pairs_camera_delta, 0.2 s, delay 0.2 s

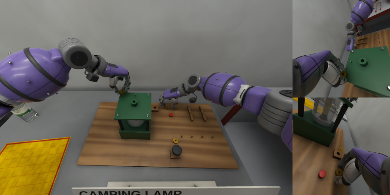R 126 49 674, 0 68 73, -94 -25 24, 34, tips 15 22 124, 23 72 125, 6 71 125, -10 40 66. L -103 -34 495, 1 66 75, -77 48 -42, 15, tips 15 -28 124, 24 -59 126, 6 -56 126, -10 -43 56. Base. Head 0 47. Camera 1288, 0 -68 -73

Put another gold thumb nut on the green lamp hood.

R: position x=+0 y=+4 z=+5 rotation rx=+0.1 ry=+0.0 rz=+0.0 grip=-12 thumb thumb_x=+0 thumb_y=+6 thumb_z=+0 index index_x=+0 index_y=-7 index_z=+0 middle middle_x=+0 middle_y=-7 middle_z=+0 ring ring_x=+0 ring_y=+0 ring_z=+0 | L: position x=+1 y=+6 z=+6 rotation rx=+0.3 ry=+0.0 rz=+0.0 grip=-14 thumb thumb_x=+3 thumb_y=-19 thumb_z=-5 index index_x=-3 index_y=+13 index_z=-5 middle middle_x=+0 middle_y=+8 middle_z=-3 ring ring_x=+0 ring_y=+0 ring_z=+0
